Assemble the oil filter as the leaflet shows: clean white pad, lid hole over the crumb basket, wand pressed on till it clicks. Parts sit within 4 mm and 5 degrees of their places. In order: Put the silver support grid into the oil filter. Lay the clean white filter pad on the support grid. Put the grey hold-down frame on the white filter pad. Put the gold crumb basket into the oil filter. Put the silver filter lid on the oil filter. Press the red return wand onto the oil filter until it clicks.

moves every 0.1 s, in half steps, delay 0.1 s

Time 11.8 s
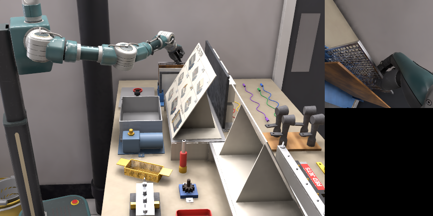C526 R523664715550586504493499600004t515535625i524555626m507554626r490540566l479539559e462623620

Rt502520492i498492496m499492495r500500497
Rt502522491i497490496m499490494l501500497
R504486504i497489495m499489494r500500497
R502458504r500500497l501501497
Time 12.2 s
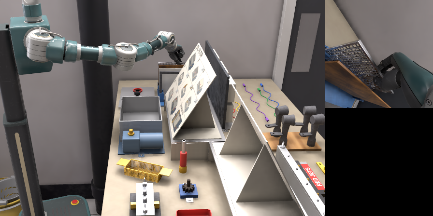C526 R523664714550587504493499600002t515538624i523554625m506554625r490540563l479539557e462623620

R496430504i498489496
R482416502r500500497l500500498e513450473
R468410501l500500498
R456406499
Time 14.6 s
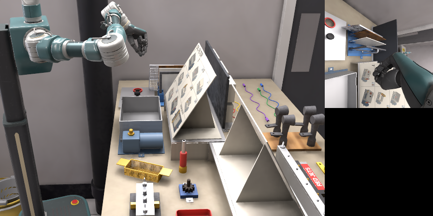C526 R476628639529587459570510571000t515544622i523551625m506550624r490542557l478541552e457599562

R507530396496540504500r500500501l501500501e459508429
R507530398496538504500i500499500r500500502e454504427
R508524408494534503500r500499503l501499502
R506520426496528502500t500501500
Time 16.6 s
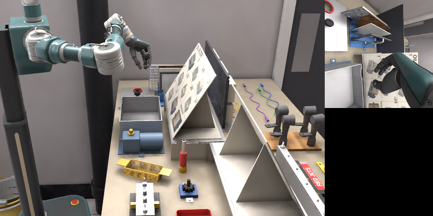C526 R479639640531586459566511574018t514530624i523564626m506564626r490541565l478540559e457603560

R510516590504464498500l501499501
R510518590504464498500r500499501
R510520590504464498500
R513522588504464498500
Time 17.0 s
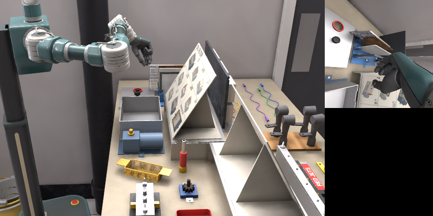C526 R481642659541587471544509589018t515530624i523563625m506564626r490540566l479539560e461606570

R517526588502462498500
R519526589502464498500
R519528589504464498500e510512539
R519530589504464498500e508512537
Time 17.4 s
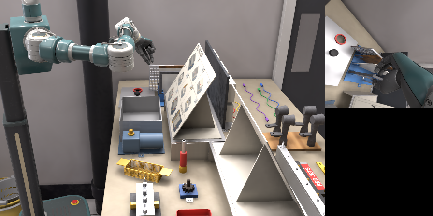C526 R484647679548587485519507598018t515530624i523563625m506564626r490540566l479539560e464610581

R519530587504464498500e507514543
R517528580504468498500e506514539
R515522564504474500500
R511516543502482500500
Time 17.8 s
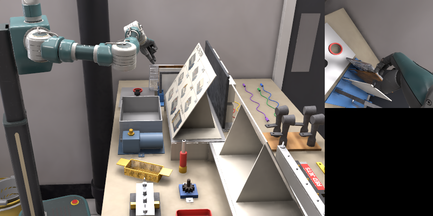C526 R487652695550587499496504600018t515530624i523563625m506564626r490540566l479539560e465613591

R508510521
hold
hold
hold
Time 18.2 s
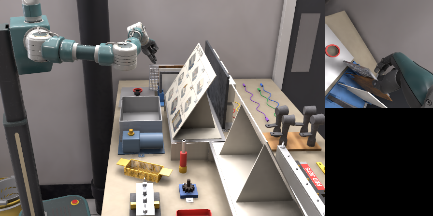C526 R488653698550587501492504600018t515530624i523563625m506564626r490540566l479539560e466613592

R502504504500498500500
R501512506500500500500
R503530512
R502544516500502500500
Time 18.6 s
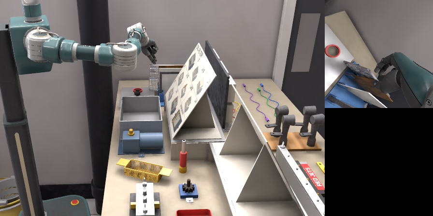C526 R488655699550587501492503600018t515530624i523563625m506564626r490540566l479539560e465615593

R502546514
R500538516496502500500
R499524524490500499500
R501512532486500498500
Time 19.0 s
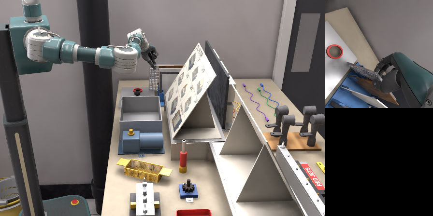C526 R488663703551586497493508599018t515530624i523563625m506564626r490540566l479539560e465618598

R500504536482500498500
R504500535482500498500
R513500530484500500500
R528502523490500501500
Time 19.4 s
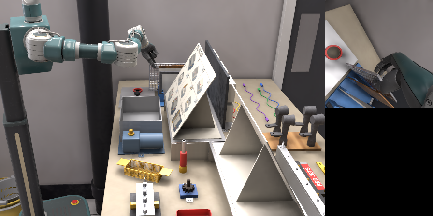C526 R489663708551585487493519598018t515530624i523563625m506564626r490540566l479539560e465615609

R543504515496500500500
R551504508e499492506
R556504504e501490508
R556504506
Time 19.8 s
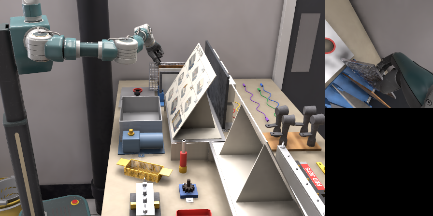C526 R498663710551585486493521598018t515530624i523563625m506564626r490540566l479539560e464614614

R556506506
R554502504506500499500
R548504501514500500500
R538504498514500502500
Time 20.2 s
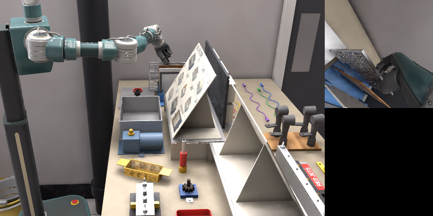C526 R509663710551585490493516598018t515530624i523563625m506564626r490540566l479539560e464616615

R522504500508500501500
hold
hold
R502504502
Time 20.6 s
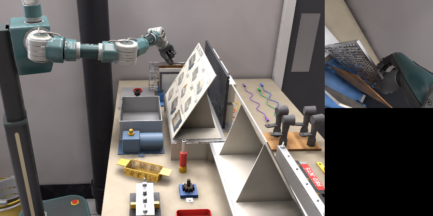C526 R511663710551586493493512599018t515530624i523563625m506564626r490540566l479539560e464617614

hold
hold
Rt500505500i500496500m500494499
hold
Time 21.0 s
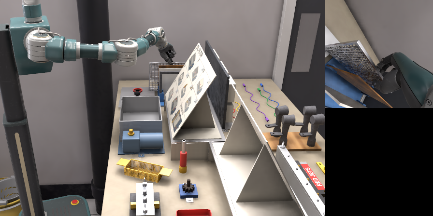C526 R511663710551586493493512599014t515532624i523562625m506561625r490540566l479539560e464617614

Rt500505500m500495500
Rt500504500i500496500m500496500
Rt500504500i500496500m500496500
Rt500504500i500496500m500495500
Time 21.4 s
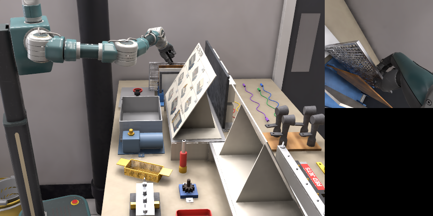C526 R511663710551586493493512599006t515536625i524558625m506556625r490540566l479539560e464617614

Rt501500500i500496500m501500500
Rt501506498i500498499m500498499
Rt502518493i499493497m499493496r500501498l500500498
Rt503529487i497489495m499487493r500500497
R502494504t503530486i497486494m499486492l501500497
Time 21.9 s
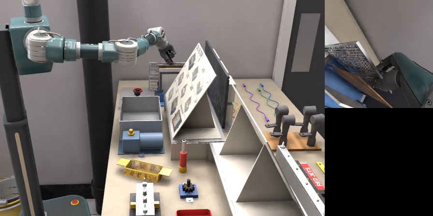C526 R511663710551586493493512599003t515538624i524556625m506555625r490540565l479539559e464617614

R502476504r500500497
R502460504r500500497l501501497
R502456504r500500497
R502468502r500500497l500500498
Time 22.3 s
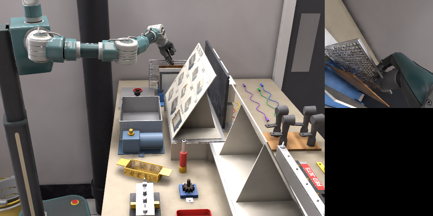C526 R511657710551586493493513599001t516539624i524556625m509555625r490540561l479540555e464614614

Rm496486492r500500497l500500498
hold
R504502504
Rr499501498l500501498
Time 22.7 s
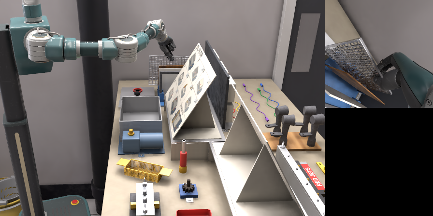C526 R511654710551586493493512599001t515539624i524556625m504555625r491540558l479540553e465613614

R498486504502500500500
R491458505506500501500
R485426504508502501500e506458479
R479406506510502501500i497485494r500502499l500501499e504448480
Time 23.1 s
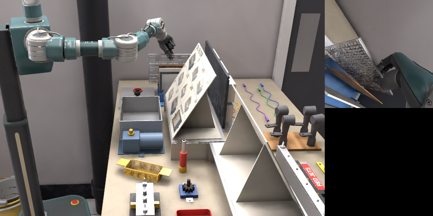C526 R510648710551586495493510599001t515539624i524556625m503555625r490541557l479541551e465609612

R474398503510502501500e502452478
R470400499510502501500e501450474
R461406488508506501500
R445420472504510502500
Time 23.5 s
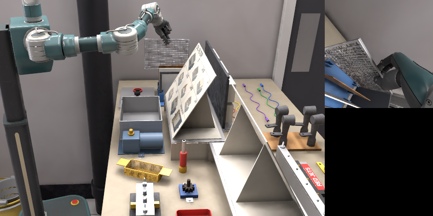C526 R504626710550586501495502600001t515539624i525556625m503555625r490543556l478542551e465599608

R435442453500514504500
R432462436498518504500
R444484421496524504500
R460504409494530503500t502528487i496485493
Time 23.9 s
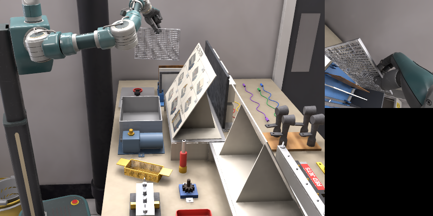C526 R490614698549587495506502600001t515539624i525556625m503555625r490543556l478542551e465593596

R474520403493534505500e490484424
R485528402493536505500
R489530400491538505500
R491532400491538505500
